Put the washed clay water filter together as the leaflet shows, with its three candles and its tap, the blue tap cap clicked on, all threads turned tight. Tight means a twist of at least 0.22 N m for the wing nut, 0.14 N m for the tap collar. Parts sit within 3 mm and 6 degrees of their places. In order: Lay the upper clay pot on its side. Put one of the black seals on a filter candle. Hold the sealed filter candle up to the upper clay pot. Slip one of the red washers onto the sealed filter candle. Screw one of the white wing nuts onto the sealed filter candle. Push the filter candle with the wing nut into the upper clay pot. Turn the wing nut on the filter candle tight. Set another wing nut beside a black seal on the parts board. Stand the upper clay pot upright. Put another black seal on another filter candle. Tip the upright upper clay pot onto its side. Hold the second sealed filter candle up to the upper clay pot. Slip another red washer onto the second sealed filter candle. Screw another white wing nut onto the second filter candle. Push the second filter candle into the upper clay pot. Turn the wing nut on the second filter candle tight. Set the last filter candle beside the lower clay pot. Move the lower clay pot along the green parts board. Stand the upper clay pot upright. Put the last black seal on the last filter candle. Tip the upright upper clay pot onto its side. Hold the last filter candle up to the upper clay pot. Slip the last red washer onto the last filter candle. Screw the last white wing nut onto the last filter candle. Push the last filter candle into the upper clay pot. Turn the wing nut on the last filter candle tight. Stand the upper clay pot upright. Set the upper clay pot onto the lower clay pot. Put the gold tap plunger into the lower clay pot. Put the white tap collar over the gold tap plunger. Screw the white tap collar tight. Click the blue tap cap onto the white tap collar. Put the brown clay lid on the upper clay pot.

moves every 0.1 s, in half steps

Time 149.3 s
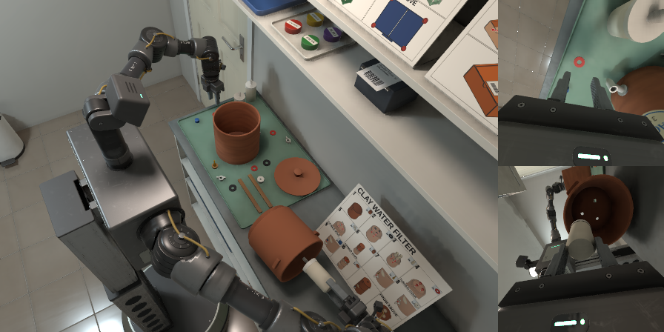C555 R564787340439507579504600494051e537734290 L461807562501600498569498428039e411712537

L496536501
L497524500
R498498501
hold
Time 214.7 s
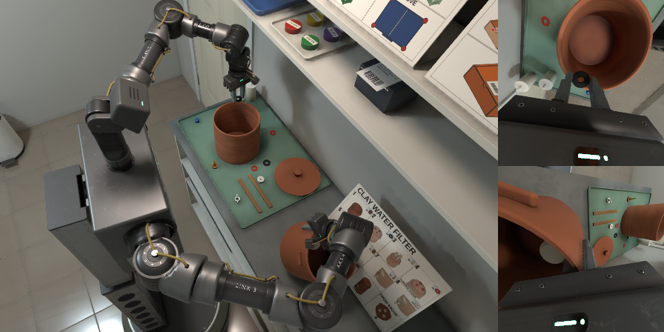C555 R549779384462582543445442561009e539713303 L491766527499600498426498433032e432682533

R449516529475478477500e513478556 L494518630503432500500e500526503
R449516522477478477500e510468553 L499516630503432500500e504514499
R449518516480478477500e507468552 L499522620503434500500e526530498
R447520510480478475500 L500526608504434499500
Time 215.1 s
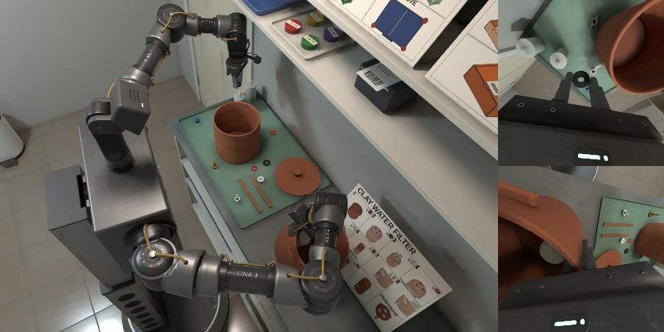C555 R539785389471593524429462559009e542710314 L490770553499600498464498407032e434687533

R445524507480478475500e505472556 L501542593503432500500
R446528506480478475500e503466566 L502554574503436500500
R448532505481480472500e501482577 L500556546503458500500e531540491
R451534505481484472500e499500581 L499548518503482500500e510534500
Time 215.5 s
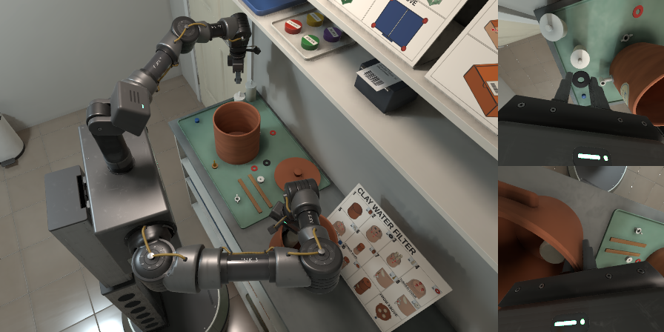C555 R528793390486599508416484552009e542706326 L490780568499600499505499400032e442696531

R461528505486490475500e496484576 L500532503
R471520505488494481500e494472570 L498520497
R485506504493496488500e494478545 L499508498
Re497486522
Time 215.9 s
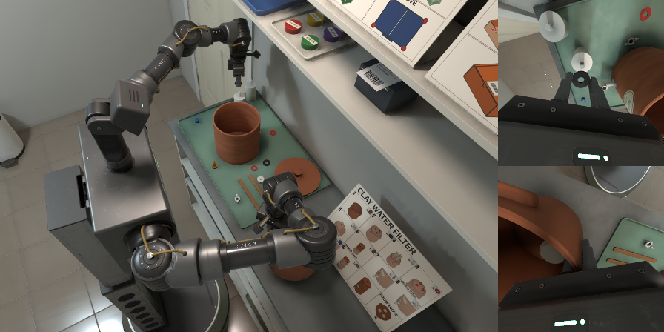C555 R523799391498600501413498549009e541705339 L490784569499600500507500400032e443700531

hold
hold
hold
R497490500
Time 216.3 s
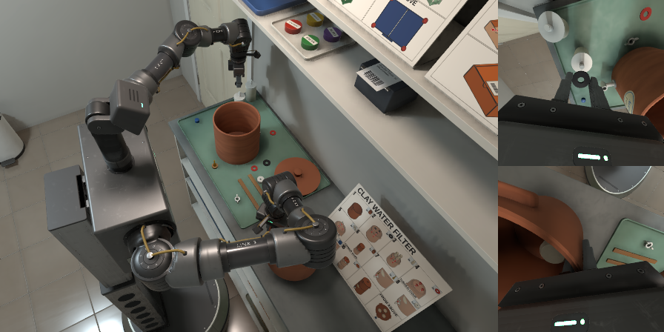C555 R522800391499600500412499548009e541704339 L490785568499600500506500400032e443700531

hold
hold
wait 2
L494498499
L493498500
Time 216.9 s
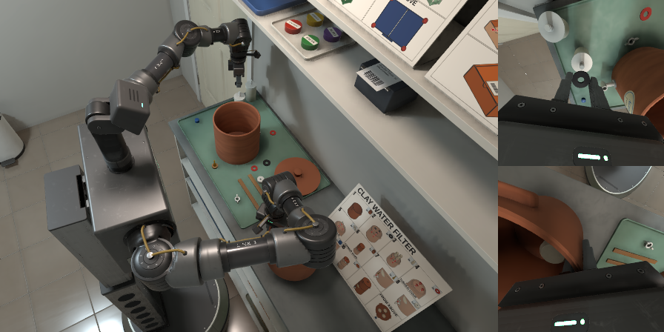C555 R522800391499600500412499548009e541704339 L490785568499600500506500400032e443699531

hold
hold
hold
L502526499
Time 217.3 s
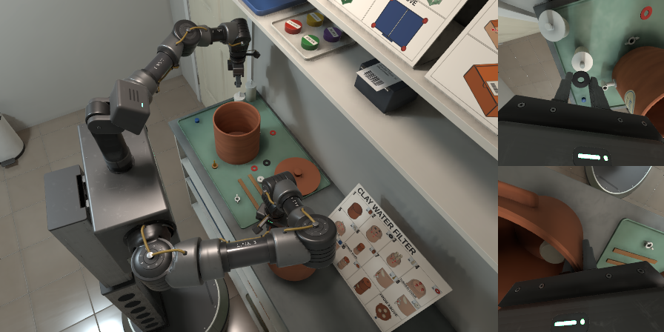C555 R522800391499600500412499548009e541704339 L489785569499600500506500400032e443699531

L505552496
L503556498
L501538502
L498522501
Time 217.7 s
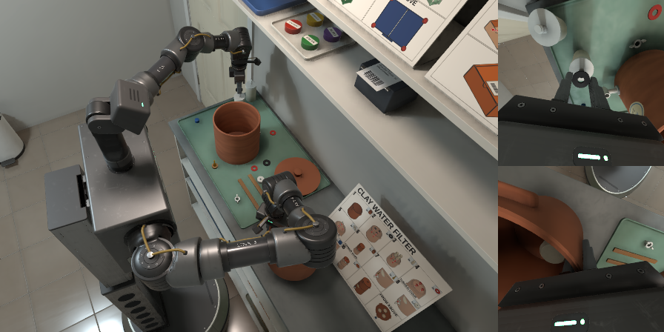C555 R522800391499600500413499549009e541704339 L491795569499600500507500400032e445705531

L497512500
L499504498
L497500500
L497500500
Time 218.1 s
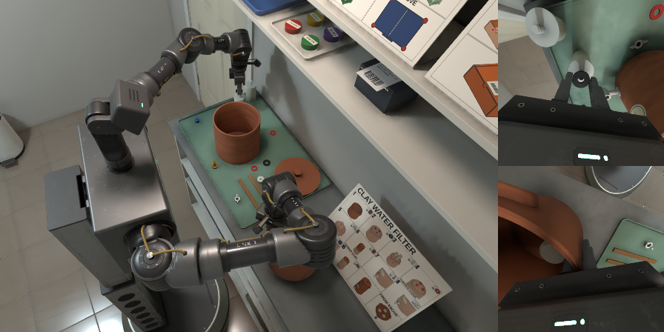C555 R522800391499600500412499548009e541704339 L491796568499600500506500400032e445707531

hold
hold
hold
L500502500
L500504500500500497500
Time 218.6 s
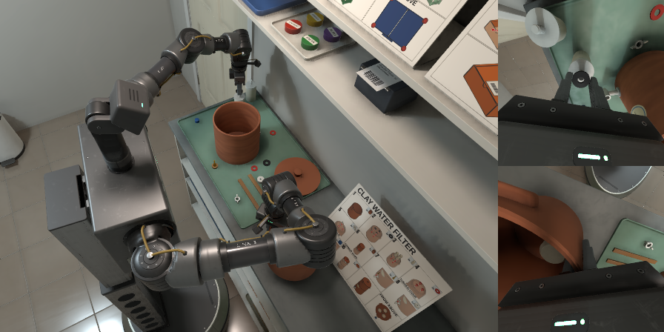C555 R522800391499600500412499548009e541704339 L491796568499600500506500400032e445707531

L499504498
L496504498
hold
L497504500
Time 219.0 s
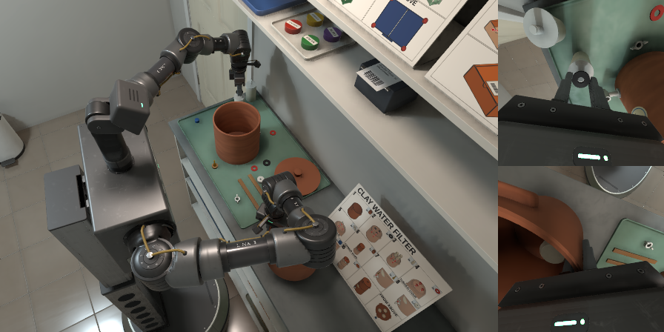C555 R522800391499600500412499548009e541704339 L491797568500600500506500400032e444707531

R497484500500500500500 L497498500
hold
hold
L497498500500500500497
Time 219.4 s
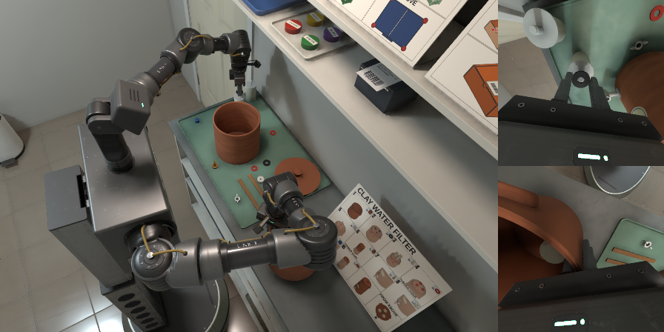C555 R522799391498600501412498548009e541704338 L491797568500600500506500400032e444707531

hold
hold
L496498501
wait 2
L496500501
hold
L496502501
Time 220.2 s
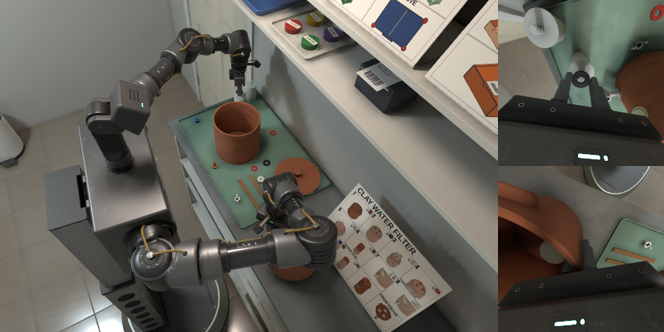C555 R522799391498600501412498548009e541704338 L491797568500600500506500400033e445707531

L497504500
L497506500
L497508500
L497510500
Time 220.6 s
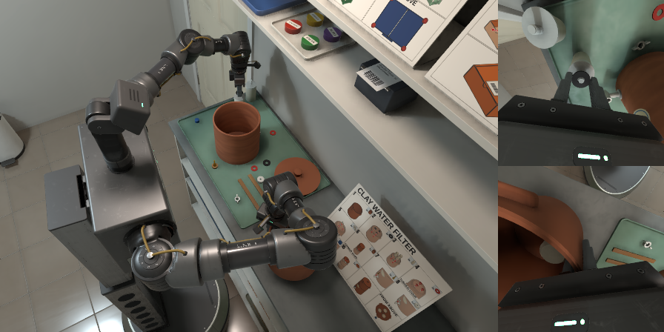C555 R522799391498600501412498548009e541704338 L491799568500600500507500400033e445708531

L497510500
L497510500
L497508500
L496510498
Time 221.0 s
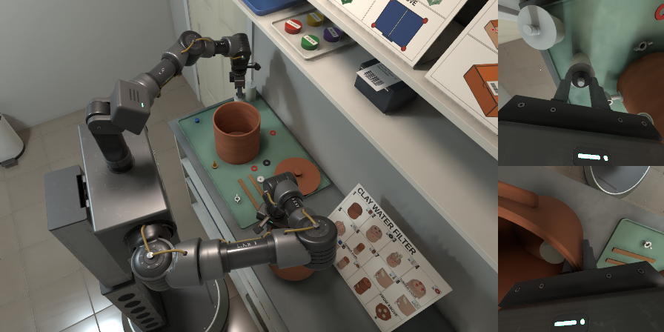C555 R522799391498600501412498548009e541704338 L491801568500600500506500400033e445710531

L496510498
L496510501
L498508501
L497510500
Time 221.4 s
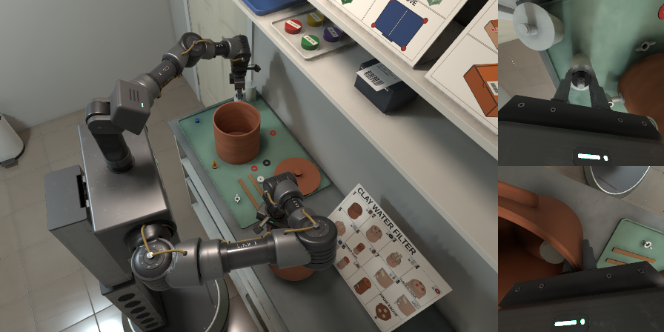C555 R522799391498600501412498548009e541704338 L491803568500600500506500400033e446711531

L497508500
hold
R497484500500500500500 L497498500
hold
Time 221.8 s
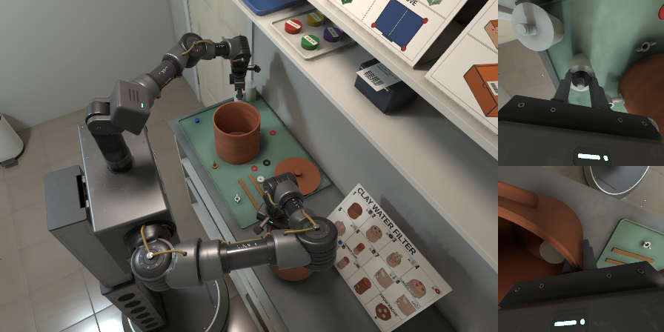C555 R522799391497600501412496548009e541704338 L491804568500600500506500400033e446712530

hold
hold
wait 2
R497484500500500500500
hold
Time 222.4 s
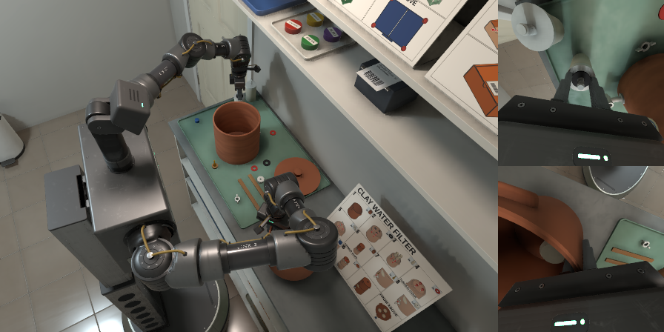C555 R522798391496600502412496548009e542704337 L491804568500600500506500400033e446711531

hold
hold
R496502501498500497517 L496500501500500500539
hold
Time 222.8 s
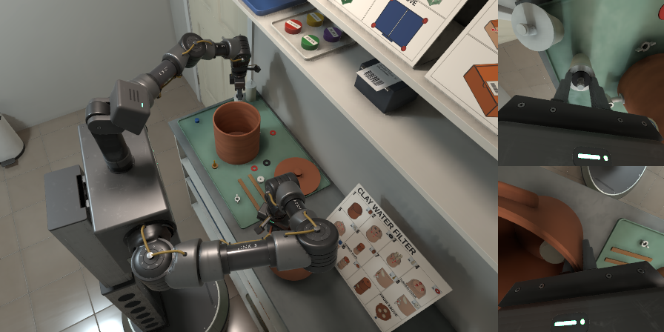C555 R522798391496600502412496548011e542704337 L491804568500600500506500400033e446712530

hold
hold
hold
hold
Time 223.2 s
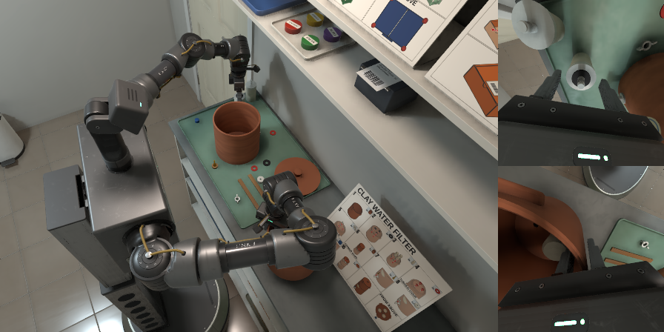C555 R522798391497600501412497548025e541704338 L490804568500600500507500400072e446712530

hold
R503484498499500498500 L499504498
R503458498 L499514498
R504420499500500497500e493430490 L497528500
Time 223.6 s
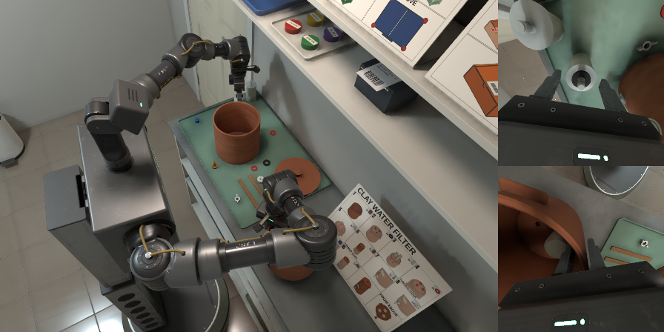C555 R522795391497600501412497548026e541701337 L490805568500600500506500400072e446712530

R502396499e484398489 L497536500
R517396499500486500500e479398486 L498528501
R542416498498464501500
R567446499500448500500
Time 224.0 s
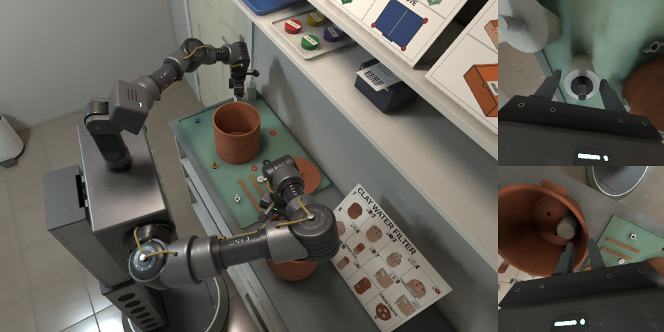C555 R526775391498600501408498538026e538683334 L490811568500600500506500400072e447716530

R584468498500442500500
R593480499500440500500
R596480500502438499500 L502500499
R594476501502438499500e491478512
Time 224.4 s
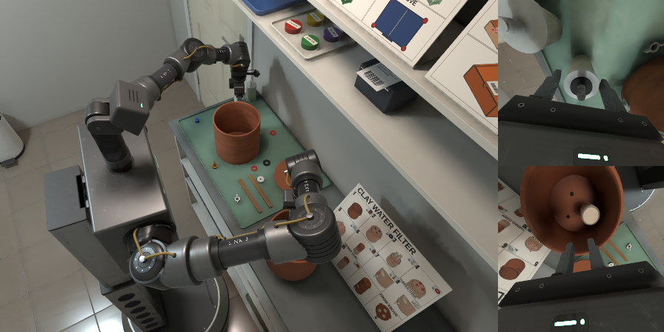C555 R541770391498600501400498503026e537680333 L490810568500600500506500400072e447716530

R593472499502438499500
R587482501502438499500
R576504500502440499500
R550524499500456497500
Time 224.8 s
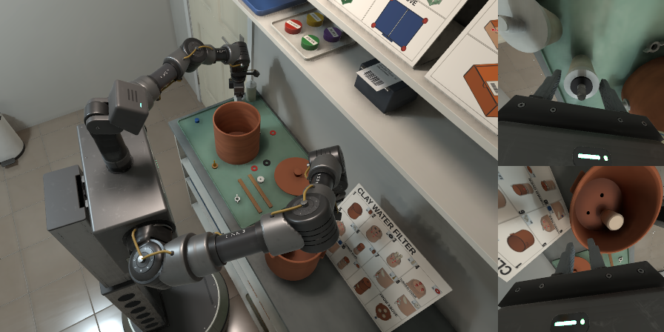C555 R561767391497600501410498456026e535677338 L490810568500600500506500400072e447716530

R523536500
R503534500
R497522500
R497512500500500500500
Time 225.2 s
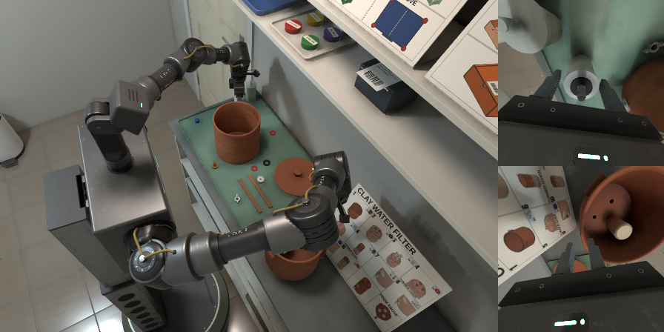C555 R564773391498600501414499449026e537681340 L490810568500600500506500400072e447716530

hold
hold
hold
hold
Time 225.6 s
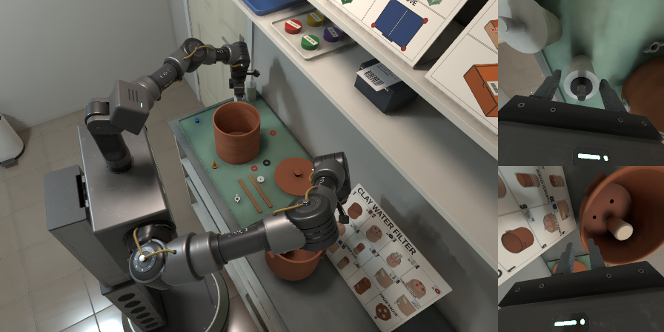C555 R564774392498600501414498449026e537681340 L490810568500600500506500400072e447716530

hold
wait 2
L503500500
hold
hold
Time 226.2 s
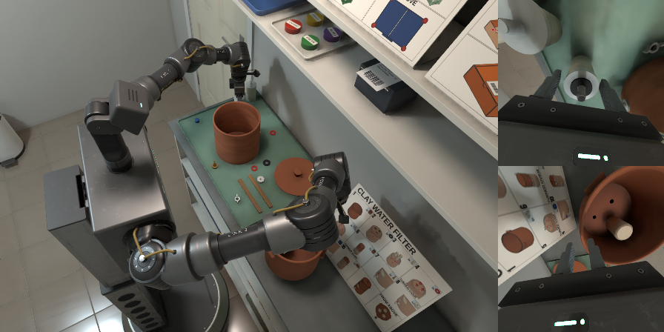C555 R564774392498600501414498449026e537681340 L491810568500600500506500400072e447716529

hold
R498512501500500500503
R497526502
R497546502
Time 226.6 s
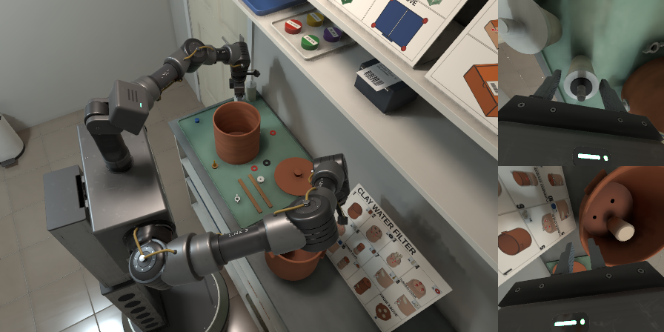C555 R564776392498600501414498449027e537683341 L490810568500600500506500400072e447717529

R497562502
R498574501
R498576501
R497570500
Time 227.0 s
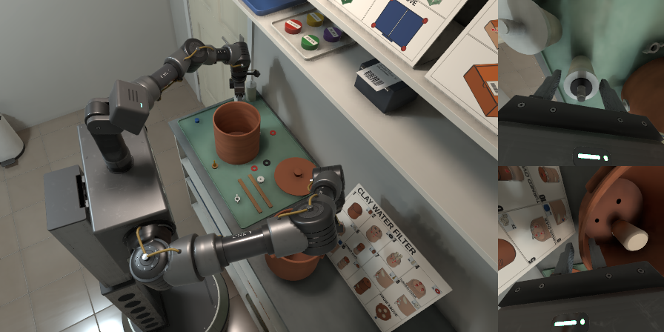C555 R563791392498600500414498449029e539692342 L491811568500600500506500400072e447717529

R497560500
R497544500
R499528498
R500514500
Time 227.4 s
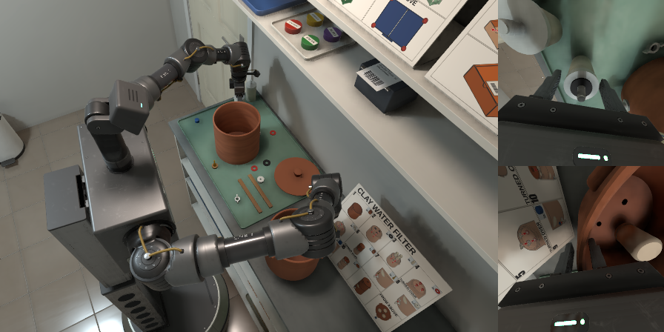C555 R563800392498600501414498449029e540699343 L491811568500600500506500400072e447716529

hold
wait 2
R499500498500502500472
hold
hold
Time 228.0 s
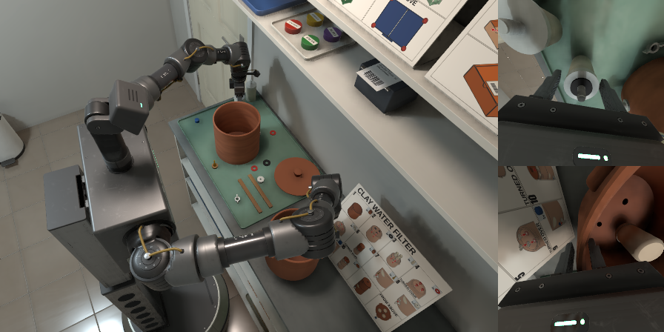C555 R563800392498600501414498449027e540700343 L491811568500600500506500400072e447717529

hold
R501498502
R500500500498498501500
hold
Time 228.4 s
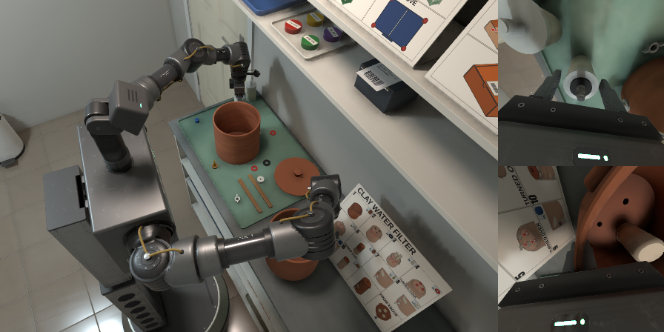C555 R563800392499600501414500449009e540700342 L491810568500600500506500400072e447717529

R500498500
hold
hold
hold
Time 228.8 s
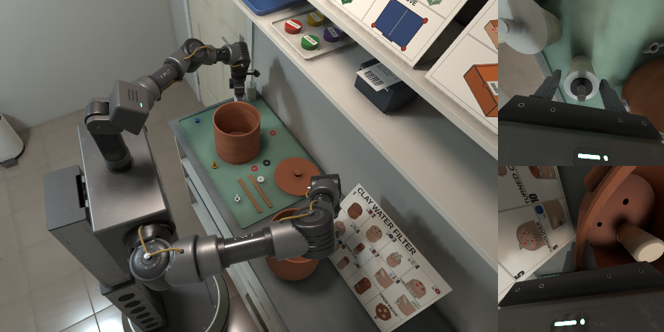C555 R563800392499600501414500449009e540700343 L490811568500600500506500400072e447717529

R490488497504498495500
R479474499506494488500
R462466509511482481500
R451464518513472480500
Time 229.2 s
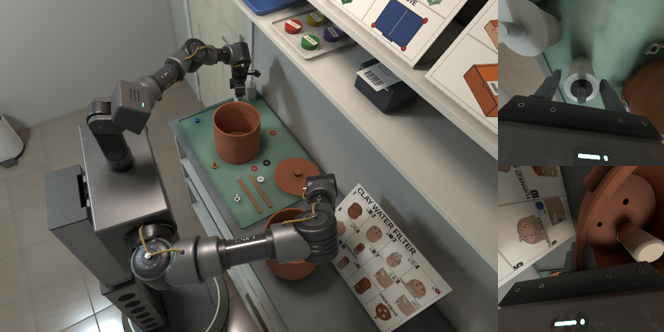C555 R560797393506600505417508445009e541696338 L491811568500600500506500400072e448717529

R446466521513466485500e496464472
R447470520513464487500
R448476517513464490500
R448478515513464490500
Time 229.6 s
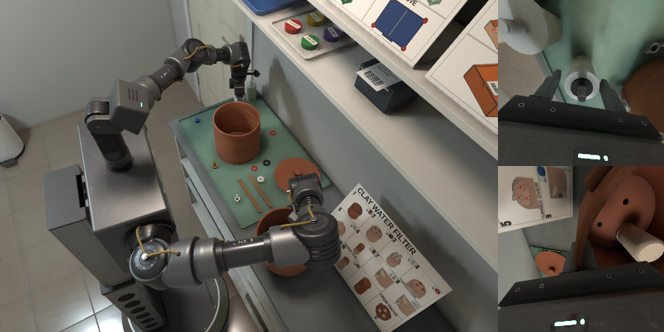C555 R550791397514598516434521428009e540691333 L491811568500600500507500400072e448716529

R449478509513464490500
R448478505512464493500
R448480502512464493500
R449482499512462496500
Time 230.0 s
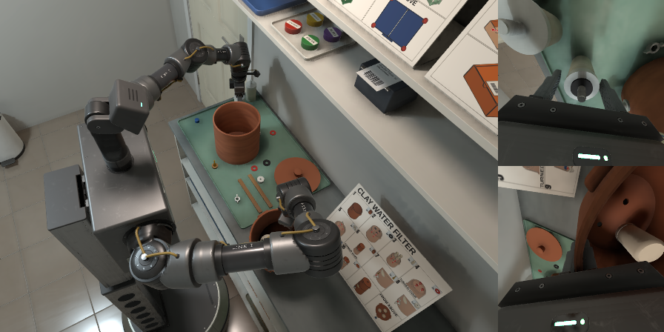C555 R540787399514595528456531416009e540689327 L491811568500600500506500400072e448717529

R452484497512462496500
R454484493513462497500
R456484489513464497500e496500452
R455484484513464497500
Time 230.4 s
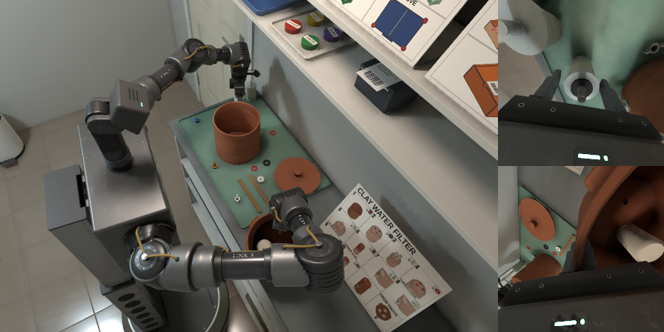C555 R531784398508592539480540411009e540690319 L491811568500600500506500400072e448716529

R458484482513464497500
R461486479513462500500
R465486477512464503500
R468486474514464502500
